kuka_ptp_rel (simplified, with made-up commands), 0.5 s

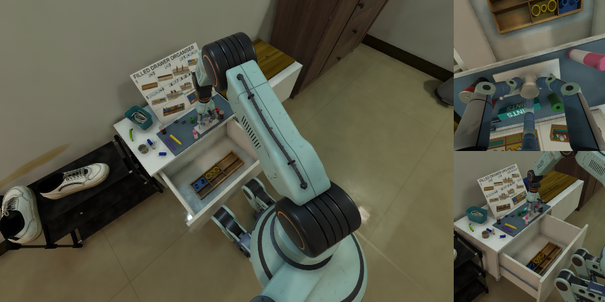R joints 15 52 75 11 42 -68, 572 -145 298, 0 6 -100, 71 71 4, 28, tips 0 -22 146, 19 11 146, -19 11 146. Torso joints 8. Base. Camera 71 167 1051, 34 -32 -89, -68 -73 0

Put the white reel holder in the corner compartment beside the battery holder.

PTP_REL {A1 2.31, A2 -9.03, A3 18.56, A4 3.46, A5 -8.94, A6 -6.24}
GRIP(13.1)
